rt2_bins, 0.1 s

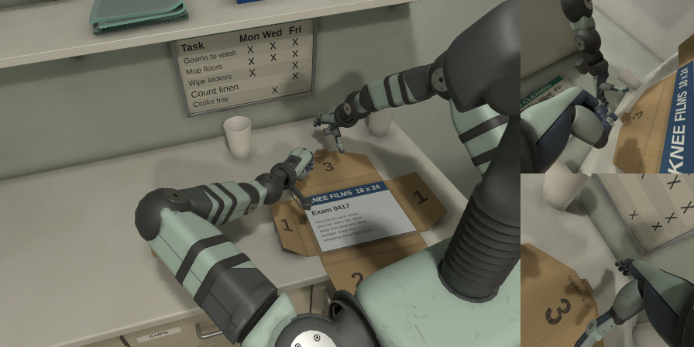R 647 -183 64, 3 -1 -100, 100 -1 3, 81, tips 12 -31 89, 18 110 90, 3 110 91, -10 109 89. L 553 -67 79, 34 -53 -78, -43 65 -63, 0, tips 18 -37 68, 15 -40 104, 5 -36 62, -8 -34 56. Base. Camera -82 313 737, 69 -26 -67, -41 -91 -7

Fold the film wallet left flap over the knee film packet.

0 128 128 128 128 128 128 0 128 128 128 128 128 128 128 128 128 128 128 128 128 128 128 128 128 128 255 128 128 134 127 123 129 128 128 128 128 128 128 128 128 128
